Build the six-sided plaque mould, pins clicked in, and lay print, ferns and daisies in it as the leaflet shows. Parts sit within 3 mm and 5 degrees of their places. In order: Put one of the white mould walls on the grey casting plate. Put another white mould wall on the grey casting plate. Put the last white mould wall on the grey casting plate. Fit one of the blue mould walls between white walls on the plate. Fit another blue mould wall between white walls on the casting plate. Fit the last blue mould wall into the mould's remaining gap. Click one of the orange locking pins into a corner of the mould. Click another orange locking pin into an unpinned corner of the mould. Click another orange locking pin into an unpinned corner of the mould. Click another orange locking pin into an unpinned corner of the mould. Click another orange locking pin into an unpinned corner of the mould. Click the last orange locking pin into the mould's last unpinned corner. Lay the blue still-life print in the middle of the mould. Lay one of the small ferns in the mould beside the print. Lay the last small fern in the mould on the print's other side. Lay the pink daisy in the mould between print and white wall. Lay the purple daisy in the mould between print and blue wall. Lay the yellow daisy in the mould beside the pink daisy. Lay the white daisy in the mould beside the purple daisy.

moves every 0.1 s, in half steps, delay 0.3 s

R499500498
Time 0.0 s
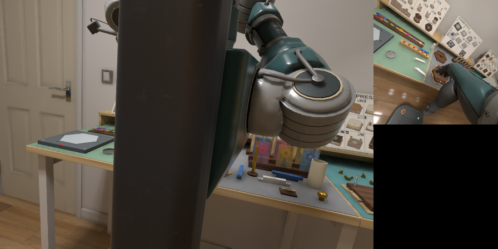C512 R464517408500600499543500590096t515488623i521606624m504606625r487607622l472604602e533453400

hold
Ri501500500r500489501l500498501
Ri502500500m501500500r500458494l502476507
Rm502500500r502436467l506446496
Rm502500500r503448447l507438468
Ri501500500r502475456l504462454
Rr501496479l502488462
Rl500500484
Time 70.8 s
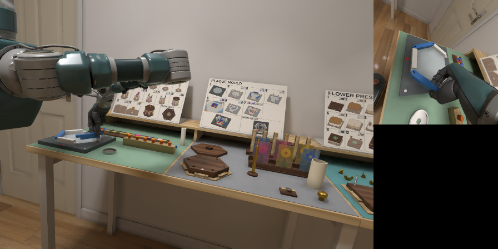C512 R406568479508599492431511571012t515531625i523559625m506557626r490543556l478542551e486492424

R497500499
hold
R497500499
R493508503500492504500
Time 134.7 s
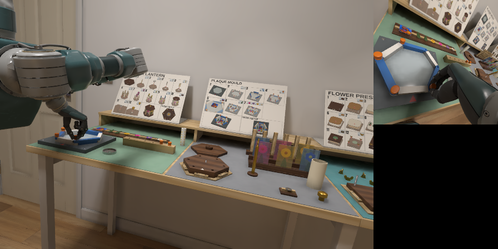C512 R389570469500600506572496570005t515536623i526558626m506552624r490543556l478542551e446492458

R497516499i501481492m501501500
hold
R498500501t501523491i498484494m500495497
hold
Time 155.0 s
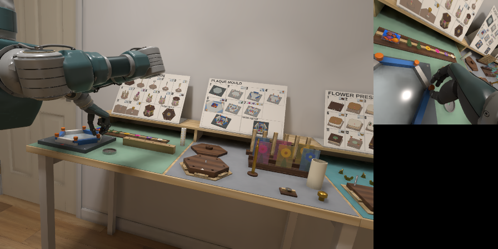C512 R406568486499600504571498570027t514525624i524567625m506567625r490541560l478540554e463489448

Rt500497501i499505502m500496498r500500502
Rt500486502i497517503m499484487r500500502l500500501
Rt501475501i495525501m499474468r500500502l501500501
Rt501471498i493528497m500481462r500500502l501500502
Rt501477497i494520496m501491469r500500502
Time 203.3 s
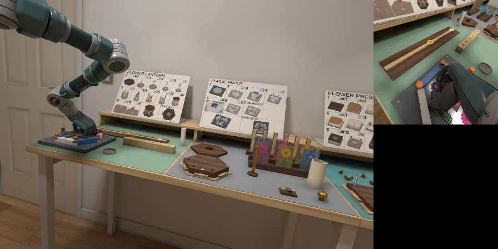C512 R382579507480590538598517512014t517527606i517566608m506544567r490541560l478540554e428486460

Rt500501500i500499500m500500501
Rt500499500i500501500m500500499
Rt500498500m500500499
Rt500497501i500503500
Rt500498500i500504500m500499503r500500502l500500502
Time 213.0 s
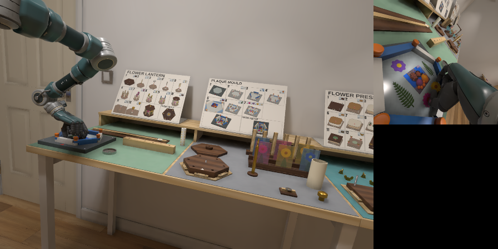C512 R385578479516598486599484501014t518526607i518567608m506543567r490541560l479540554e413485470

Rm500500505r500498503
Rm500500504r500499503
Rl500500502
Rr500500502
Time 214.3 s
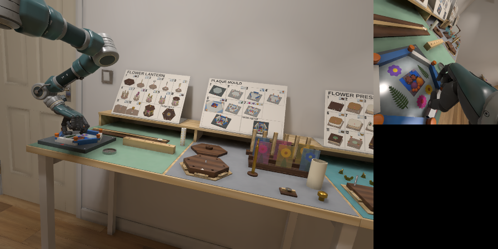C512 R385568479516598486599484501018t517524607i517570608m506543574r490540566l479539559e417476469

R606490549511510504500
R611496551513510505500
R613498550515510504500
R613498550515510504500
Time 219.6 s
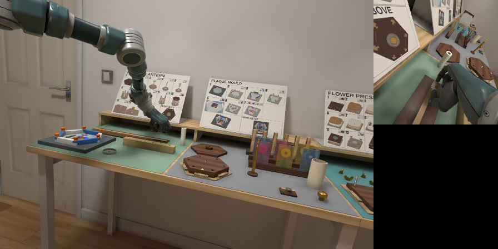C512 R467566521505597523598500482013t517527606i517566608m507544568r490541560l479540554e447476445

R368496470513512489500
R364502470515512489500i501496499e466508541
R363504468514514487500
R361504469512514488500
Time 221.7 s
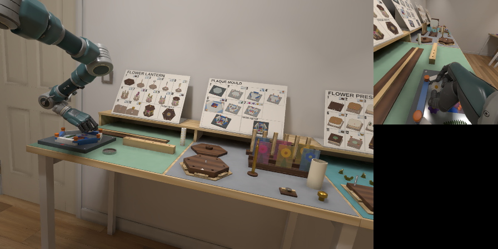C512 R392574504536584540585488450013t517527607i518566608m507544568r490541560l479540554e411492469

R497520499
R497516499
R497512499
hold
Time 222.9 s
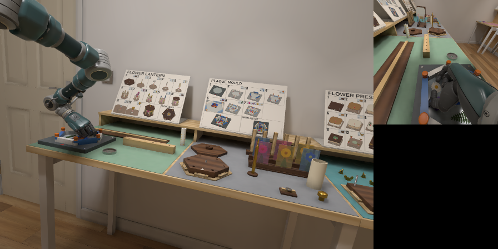C512 R392579504536585538579495438014t518527607i518566609m507544568r490541560l479540554e410496468

R496500497500500500500m500499505r500500503l500500503
Rr500500502l500500502
Ri500500499r500500502l500500502
R499498498i500500499m500500502r500500502
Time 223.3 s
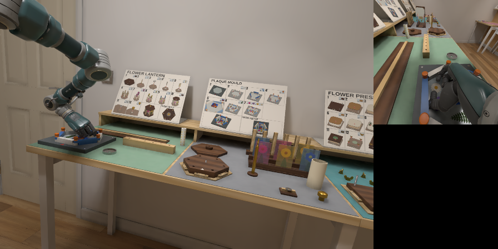C512 R392579504536585538578495438018t517524607i517569609m507544569r490541561l478540555e410496468

hold
Rr500500502l500500501
R497492499
R497480499r500499501
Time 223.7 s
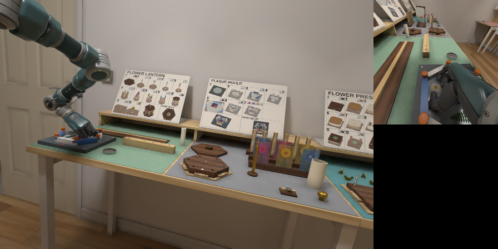C512 R392579504536585538578495438018t517523607i517570608m506543574r490541564l478540558e410496467

R497458499498500501500r500499501l501499501
R499432498497500504500
R499408498493500508500e528430509
R500396500488500512500e526400512
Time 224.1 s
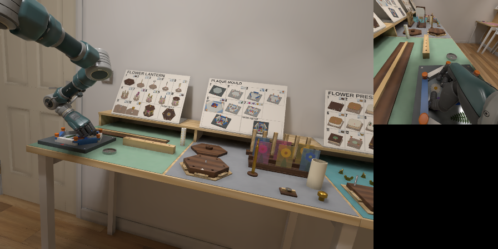C512 R392576504536585538578495438019t517523607i517570608m506543574r490541565l478540558e412493468

R499404503480500518500e520392508
R501428502472500525500e520410499
R502460504466500532500
R504488505464500535500
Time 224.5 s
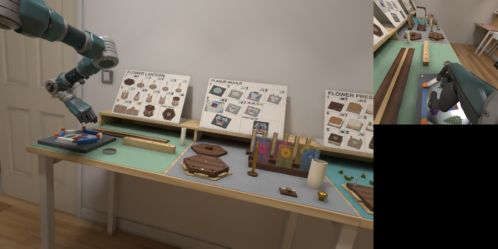C512 R392555504528591531579497439019t517523607i517570608m506543574r490540566l479539559e418475469

R504502505466500532500
R501508502475500523500
R498506501486500513500
hold
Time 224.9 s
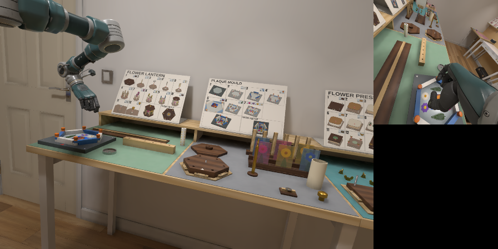C512 R392551504506600507579500439019t517523607i517570608m506543574r490540566l479539559e422469467

hold
hold
R496490491t499495500i499506500e497486504
R493478481t498490504i498511504e503470501
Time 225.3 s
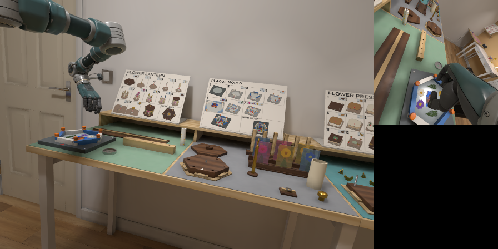C512 R392552504500600501579501439019t517523607i517570608m506543574r490540566l479539559e423470467

R488460466t498487509i499510507
R485444454e516450488
R484440448t499495505i500505505e514442487
R483440451t499498501e507434488
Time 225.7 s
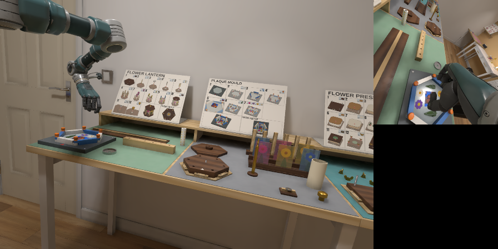C512 R391549502500600501579501439029t516517609i516578610m506543574r490540566l479539559e424465466

R486454462e503454492
R491470476t501500500e504476494
R496486487t501500500
hold
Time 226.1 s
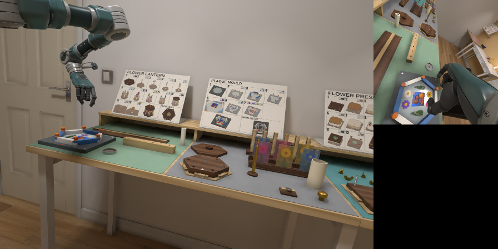C512 R388537492500600502579501439040t514509616i515585616m506543574r490540566l479539559e426453464

hold
hold
hold
hold
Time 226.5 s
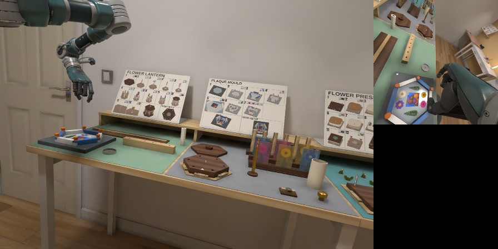C512 R388534490500600501579501439040t515509616i515585617m506543574r490540566l479539559e427452463

R497500499
hold
hold
hold
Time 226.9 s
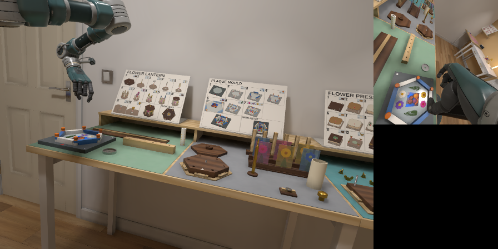C512 R388534490500600501579501439040t515509616i515585617m506543574r490540566l479539559e427452463

hold
hold
hold
hold
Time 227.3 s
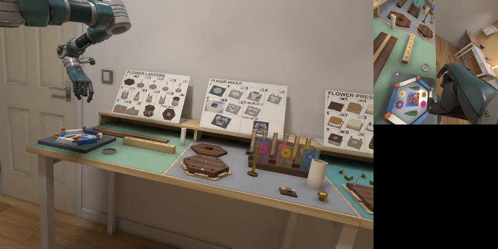C512 R388535490500600501579501439040t515509616i515585617m506543574r490540566l479539559e427452463

done
